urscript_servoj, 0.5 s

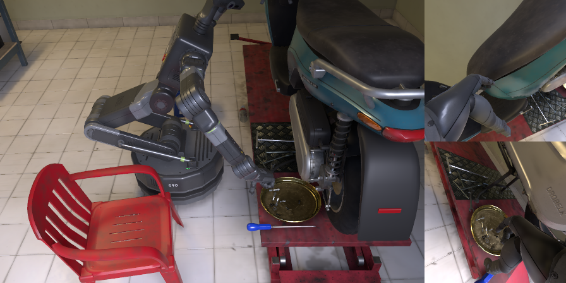R joints 17 103 -44 90 4 30 65, 421 -540 461, 1 0 -100, 80 60 0, 44, tips 15 6 121, 15 88 122, 6 43 74, -10 40 66, -21 39 60. L joints 162 8 -66 75 90 -115 69, 504 -18 1047, 0 0 -100, -100 0 0, 96, tips 15 12 123, 21 -106 124, 4 -106 125, -13 -107 122, -28 -104 102. Torso joints 16. Camera 290 -1604 1585, -4 77 -63, 100 2 -4
servoj([0.3008, 1.8010, -0.7717, 1.5709, 0.0621, 0.5288, 1.1348]) # right
rq_move(137) # right
set_thumb([0.015, 0.006, 0.121]) # right
set_index([0.015, 0.088, 0.122]) # right
set_middle([0.006, 0.043, 0.074]) # right
set_ring([-0.010, 0.040, 0.066]) # right
set_little([-0.021, 0.039, 0.060]) # right
servoj([2.8251, 0.1310, -1.1553, 1.3107, 1.5628, -2.0117, 1.2000]) # left
rq_move(0) # left
set_thumb([0.015, 0.012, 0.123]) # left
set_index([0.021, -0.106, 0.124]) # left
set_middle([0.004, -0.106, 0.125]) # left
set_ring([-0.013, -0.107, 0.122]) # left
set_little([-0.028, -0.104, 0.102]) # left
set_torso([0.016])

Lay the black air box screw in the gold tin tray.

servoj([0.3797, 1.8625, -0.8997, 1.6114, 0.1532, 0.5660, 1.0464]) # right
set_middle([0.006, 0.044, 0.073]) # right
